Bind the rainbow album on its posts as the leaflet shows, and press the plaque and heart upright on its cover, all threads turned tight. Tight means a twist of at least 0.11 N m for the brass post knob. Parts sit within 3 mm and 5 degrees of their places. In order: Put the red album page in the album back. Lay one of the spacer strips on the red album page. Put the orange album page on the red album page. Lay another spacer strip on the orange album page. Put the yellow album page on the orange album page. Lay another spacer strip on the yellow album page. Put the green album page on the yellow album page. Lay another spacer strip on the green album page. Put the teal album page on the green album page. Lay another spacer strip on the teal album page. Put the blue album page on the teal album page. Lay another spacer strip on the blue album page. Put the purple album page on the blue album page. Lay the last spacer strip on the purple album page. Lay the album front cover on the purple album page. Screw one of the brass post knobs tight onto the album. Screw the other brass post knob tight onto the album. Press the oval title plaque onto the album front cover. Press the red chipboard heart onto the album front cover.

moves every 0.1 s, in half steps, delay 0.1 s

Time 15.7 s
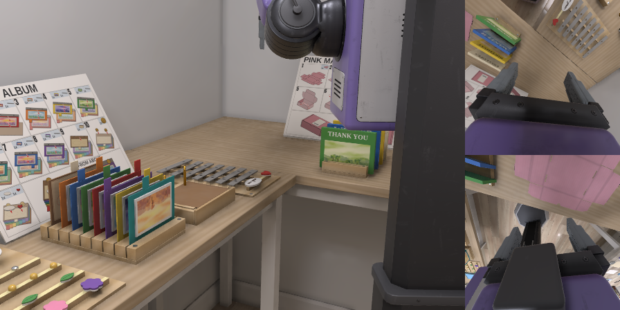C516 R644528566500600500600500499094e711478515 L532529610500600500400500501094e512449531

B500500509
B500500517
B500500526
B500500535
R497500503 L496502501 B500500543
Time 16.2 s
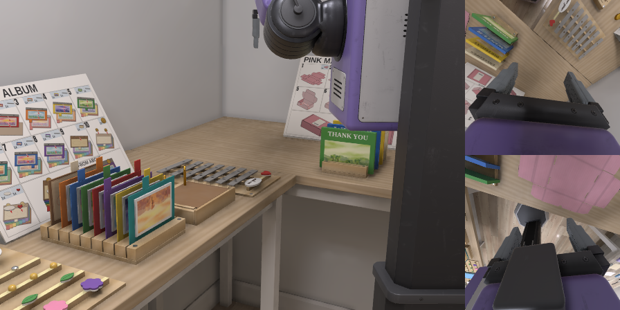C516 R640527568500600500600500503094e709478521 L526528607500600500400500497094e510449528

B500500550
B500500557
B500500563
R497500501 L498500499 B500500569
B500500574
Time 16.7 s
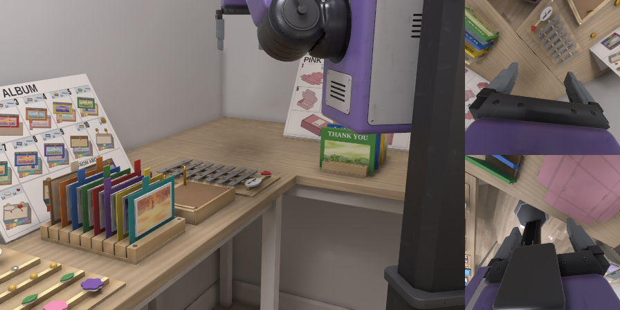C516 R621527577500600500597500522094e698478543 L502529592500600500402500478094e501449512

B500500578
B500500581
B500500583
B500500585
B500500585
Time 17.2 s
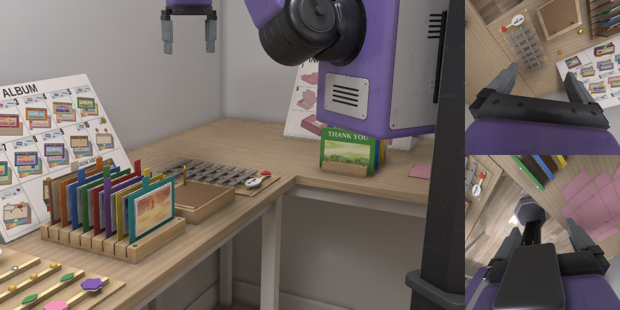C516 R591528582500600500587500549094e674478572 L473529563500600500413500451094e494449486

B500500585
B500500584
B500500582
B500500578
B500500574
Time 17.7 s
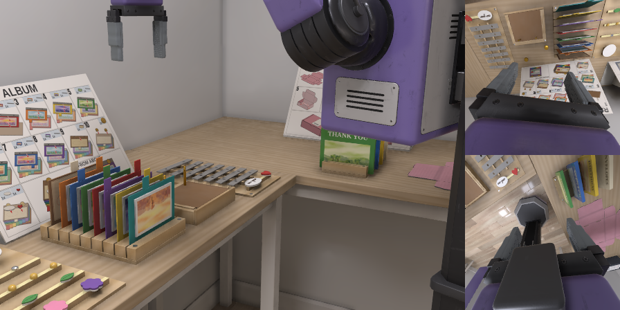C516 R558528578500600500568500573094e641478594 L451529524500600500432500427094e496449457

B500500569
B500500564
B500500557
R502500501 B500500550
B500500543
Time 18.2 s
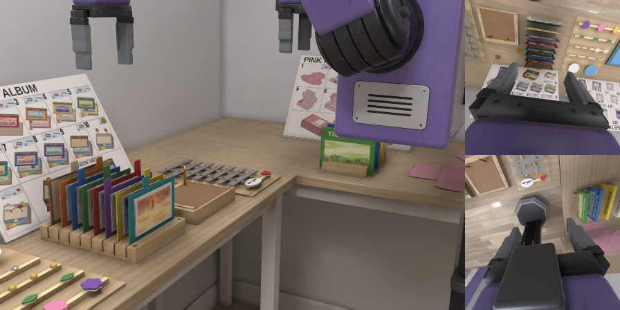C516 R534527567500600500548500588094e610478603 L444529489500600500452500412094e503449435

B500500535
L501500503 B500500527
B500500518
R503500503 L501500504 B500500509
hold
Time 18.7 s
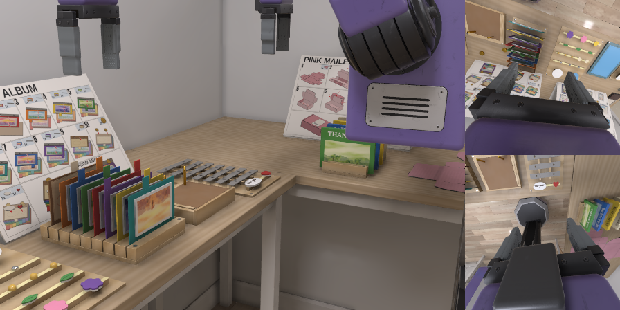C516 R524528560500600500537500593094e595478605 L443529471500600500463500407094e509449425

hold
hold
hold
hold
R490510505500492500500 L502500505500512500500
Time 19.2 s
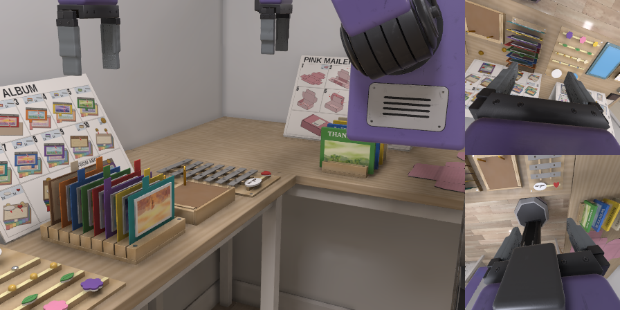C516 R524528561500600500537500593094e595478605 L444529471500600500463500407094e509449425

R478524513500482500465 L505500515500530500461
R455550530500464500500 L509506533500558500500
R431570543500448500460 L512518549500582500460
R409588556500436500464 L515542563500600500460
R396594564500432500500e425542507 L518564573500610500500
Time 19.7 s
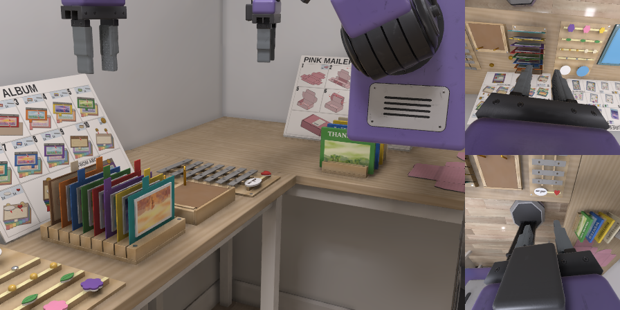C516 R517535565500600500519500598042e590481606 L445530476500600500438500422039e507451425

R387598570499430502500e420548503 L520582575500612500500
R387598572501428503500e418552498 L521590576500614500500
R386598574501428503500e414552490 L521594576500612500500
R387596572501428503500e412560485 L522596574501610498500
R385596571501428504500 L520596563503594499500
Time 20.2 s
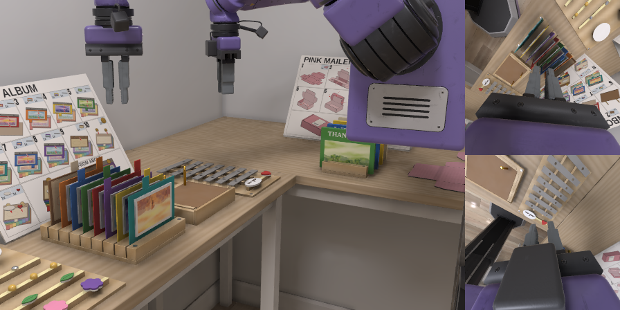C516 R494555579501600500467501594023e572490606 L449547492500600499400500495015e496461429

R385598571501428504500 L516592550503574499500
R390598569501430504500 L510578531502546501500
R398596563501434503500 L507562517502524501500e479536516
R418596551501446503500 L502542505e487524506
R438594537503462503500 L502526501e493514502
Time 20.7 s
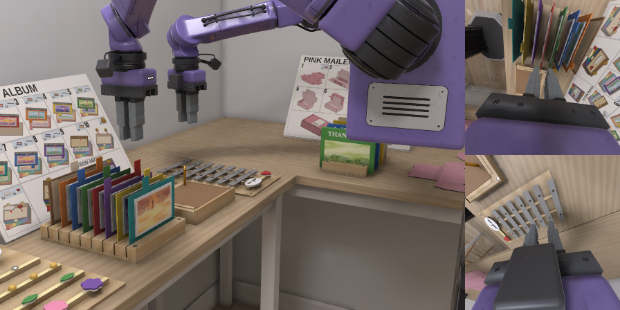C516 R469577595501600499423502564023e551505598 L452565502501600500411501545015e488473436

R463590521502478505500 L500512500e497506501
R481580510 Le499502502
R494560504
R497540501
R500522500
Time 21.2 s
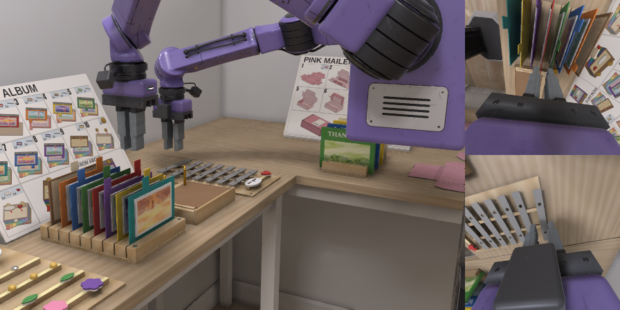C516 R461596600500600500413501550023e541518589 L452569503500600500411500546015e487475437

R500512500
R500506500
hold
hold
hold
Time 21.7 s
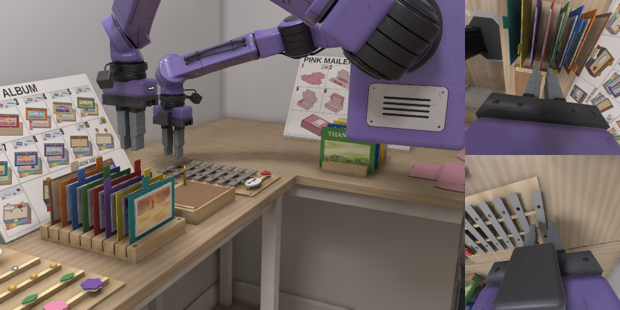C516 R461599600500600500413500550023e541519588 L452569503500600500411500546015e487475437

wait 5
L504512501499500502500
L505524504
L507540505
L505548504
L504544501
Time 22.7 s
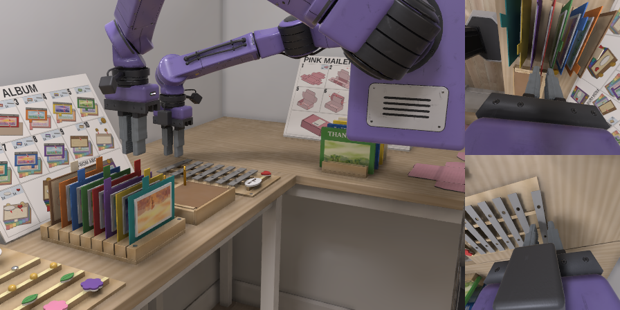C516 R461599600500600500413500550023e541519588 L453572503500600500411500546015e486476438

L502530501500500500485
L500514500
R501498498
hold
hold
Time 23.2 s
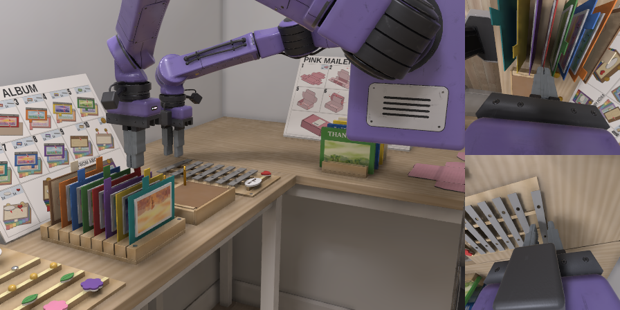C516 R461599600500600500413500550023e541519588 L453578503499600500411499546001e485478440

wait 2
L501504498
L501500498
L501480498
L501452498
L500412500e514464478
L502382501e521454471
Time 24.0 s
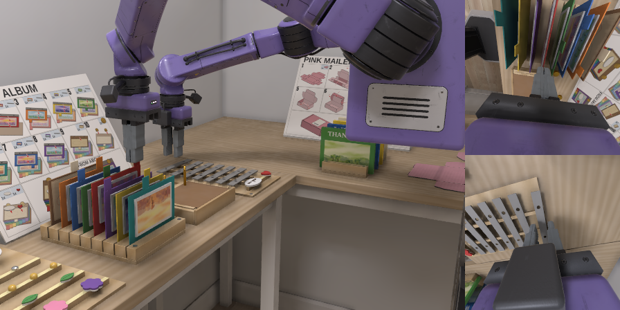C516 R461599600500600500413500550023e541519588 L453574503499600500411499546001e486477439

L502364501
L503362499
L500382500498502499500
L500408500498508499500
L501446503498528499500
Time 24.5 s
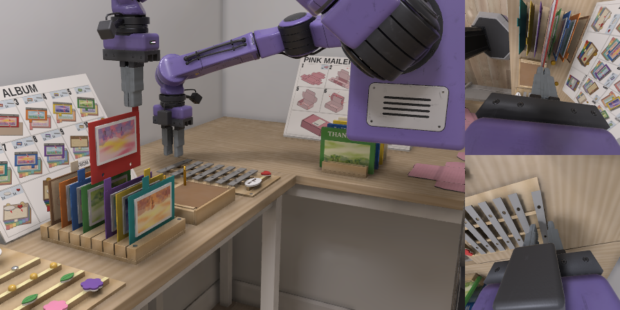C516 R461599600500600500413500550023e541519588 L453546503499600500411499546001e492466434

L505476504500550500500
L513494505501574498500e483520483
L519500507500590500500e480526480
L528500510500600500500e480526480
R500500500 L538500514501602504500e484520479
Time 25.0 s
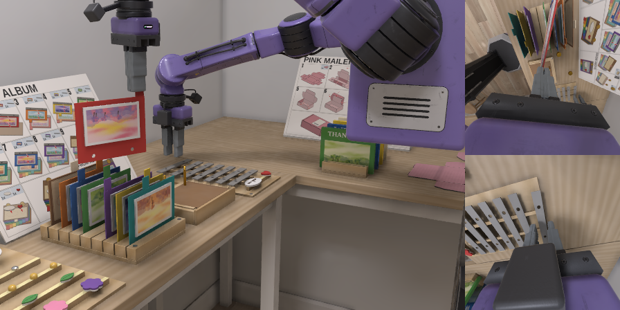C516 R461599600500600500413500550023e541519588 L456542504500600500442500582001e491467431

L541498517503602516500
L541500517507602528500
L538498518507602541500
L537496520505600551500e501500456
L537494520500598559500e504498465
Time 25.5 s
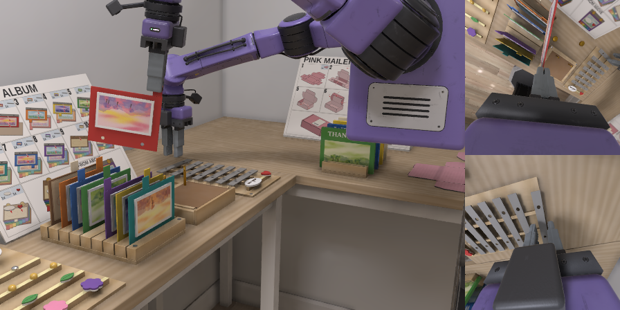C516 R461599600500600500413500550023e541519588 L464541508483598508518495598001e489469424

L537494522496596564500e504498472
L537498522487594570500e507492488
L537504522480590572500e507490505
L537518520473584575500e505488527
L537536520467578579500e502490552
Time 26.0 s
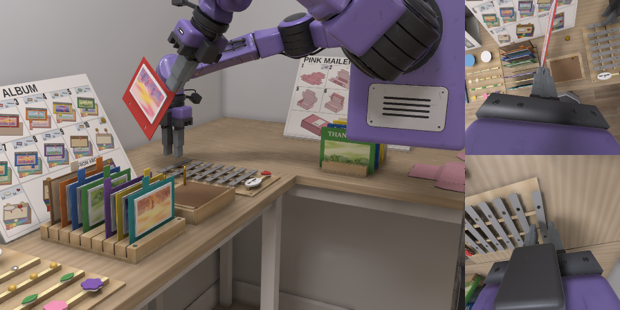C516 R461599600500600500413500550023e541519588 L472541513448581526574528561001e490468420

L536560517462572582500e503498586
L537580516457566584500e507508622
L535594510454558585500e516524657
L535600504454550585500e528548680
L531602496466534581500e531586684
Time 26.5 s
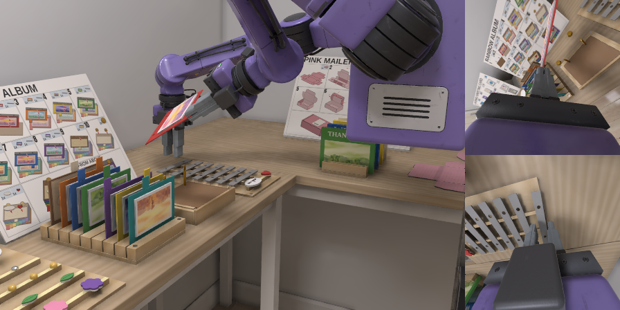C516 R461599600500600500413500550023e541519588 L480557515422550539556583506001e491469440

L530600494484520575500e511640653
L526600492503508563500e484690598
L524598492515504552500e478706554
Re500502500 L520592492516502538500e492678527
L515578493511502527500e497642503
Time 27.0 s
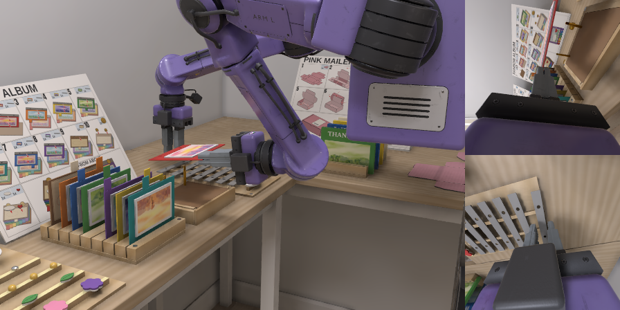C516 R461599600499600500413500550023e541519588 L485579514411510545509599496001e492499469

L510554497e496596488
L505536498e493560483
L499518497502500501500
hold
L498502499
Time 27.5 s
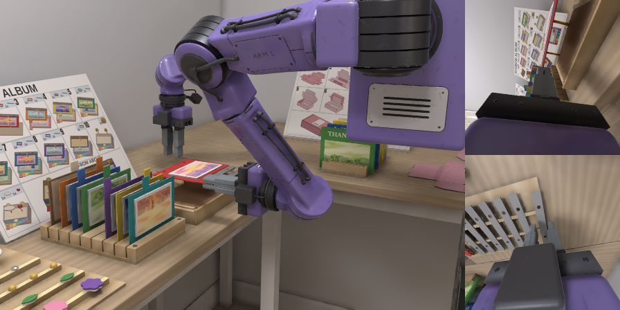C516 R461599600500600500413500550023e541519588 L487589514411500546500600500001e491520468

hold
hold
R502504501 L503500499
R502508501501500498500 L503502497
R504520501 L503506497
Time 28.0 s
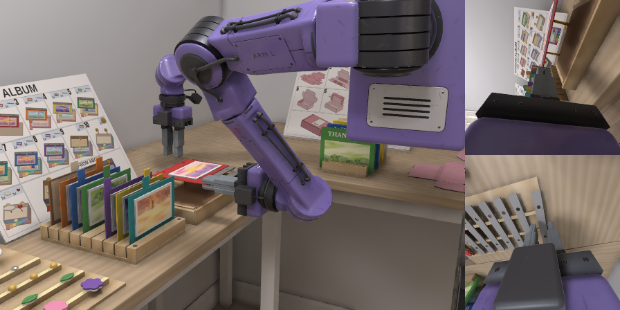C516 R461599600500600500413500550023e541519588 L487589514411500546500600500001e491520468

R504528501 L503510499
R504534501 L501514498
R502532501 L500518500
R502524501 L500528500
R500514500 L500540500500502500500e509534499
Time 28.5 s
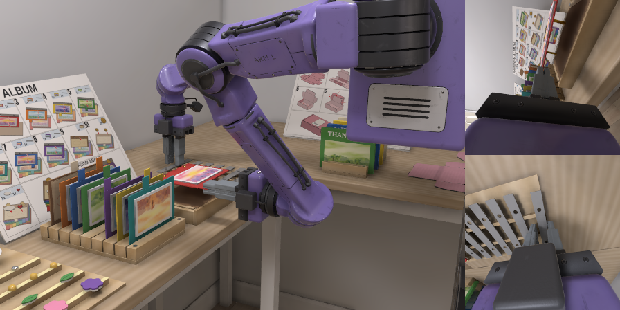C516 R462605600501600500413500550023e540522586 L487592513411500546500600500001e492523468

R500506500 L502548501e506548489
R500502500500500500477 L501548498e504548484
L501536498500500500500e504536489
L501520498500500500511
L500508500
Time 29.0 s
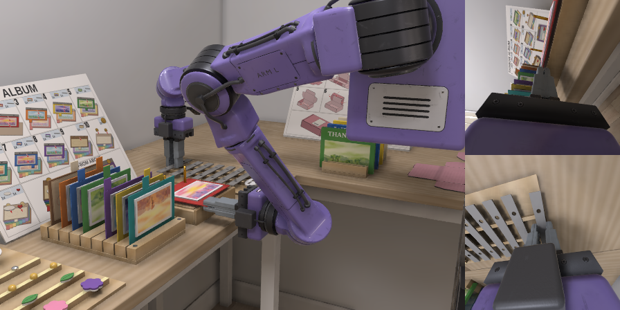C516 R462606600500600500413500550017e539523585 L487601513411500546500600500006e493531467

hold
hold
L503500499
R500498500 L513500494
R500494500 L524500487
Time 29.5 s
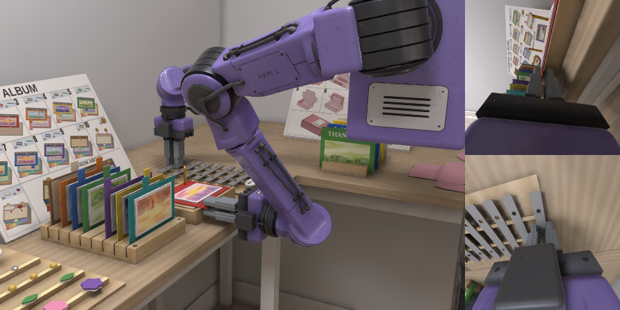C516 R462607600500600500413500550017e539523585 L487602513412500547500600500012e494532467

R500482500 L526498486
R500470500 L522496487
R500456500 L513484494499500497500
R500448500 L505472498496500494500
R500444500e513476517 L500456500491500484500
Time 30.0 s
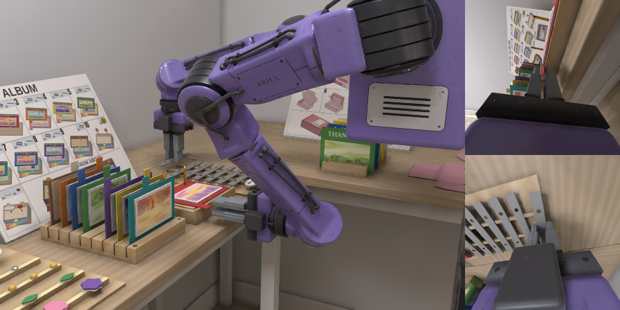C516 R462601600500600500413500550017e540521587 L492600511411501547501600500012e492535463

R500442500 L498444499487500472503e482388521
R501444498 L496434499485498460500e482356515
R500446494 L491430497489496449500e482336491
R502458484 L479428494505488438500e470338447
R502470471500498500500 L469428493523478425500e463358397
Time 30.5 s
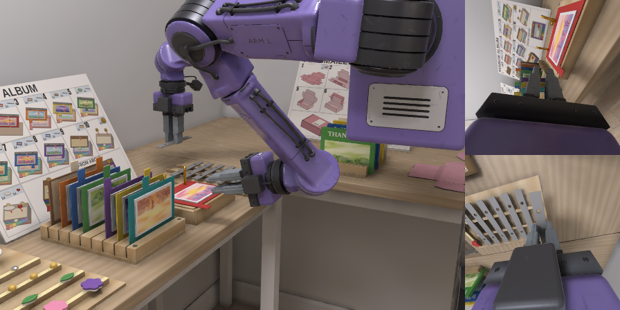C516 R462589600500600500413500550017e542515591 L490587510415528544527596492015e488511465

R503486450 L452428491541464417500e459384353
R502492435500496500500 L440426491548454413500e467410326
R503498416 L429430489550442414500e480438325
R504500401498496499500 L426436488548434415500e493464342
R505500391498496499500 L424452487542426419500e501486375
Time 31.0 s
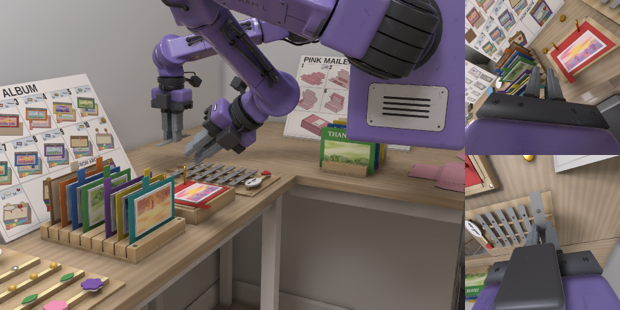C516 R462586587500600501412500548017e544511592 L479572508432565534574559534015e481487436

R505500387 L424468487537422422500e503502410
R505500387 L426486486529416425500e501510445
R505500387500498500500 L426498486524410428500e497514473
R504500389 L427504484516406431500e495514502
R505502391 L429504485509404435500e493514519
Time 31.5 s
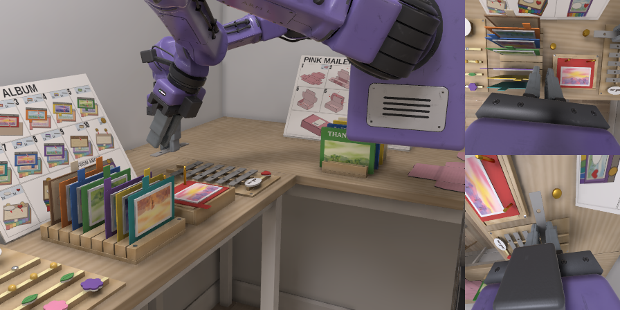C516 R463586562500600500411500546017e540509588 L462567505462590519552504586015e481486417

R506506402 L430504487500402441500e493512542
R505508415 L431502490494400445500e493512559
R502512435 L432500499493398455500e496510571
R503512452 L435500508494396468500e498510576
R502512471 L439498516497396484500e501506573
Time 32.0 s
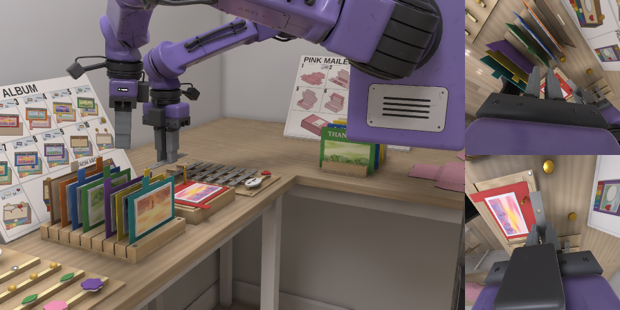C516 R464588543500600500411500546017e535508582 L446568503495600502477497597015e479489426

R502508484 L442500519498398493500e504508565
L452498521498404499500e507506558
L462498518500414500500e506506547
L474500514499436502500e506506532
L484500509501460503500e504500518
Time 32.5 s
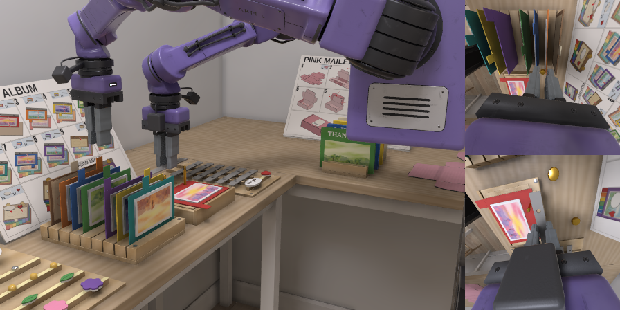C516 R464589540500600500411500546017e533509580 L435568507500600499418501557015e480491440

L492500504499480502500e502502505
hold
hold
hold
R508500496 L501512498
R515500493 L503526499501502498500
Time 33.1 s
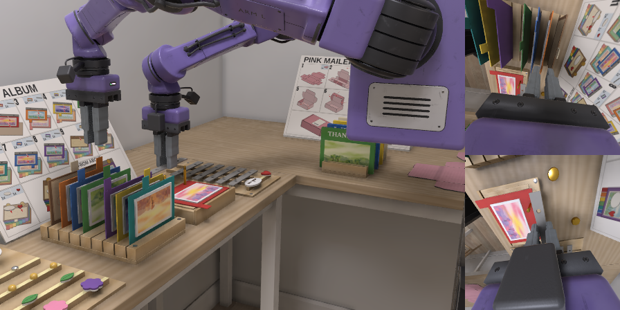C516 R464589540500600500411500546017e533509580 L434568508500600499411500545015e481492442

R523500489 L503544499
R526500488 L500554500
R519502490 L500548500
R511502493 L500534500502500501485
R503506497 L500518500
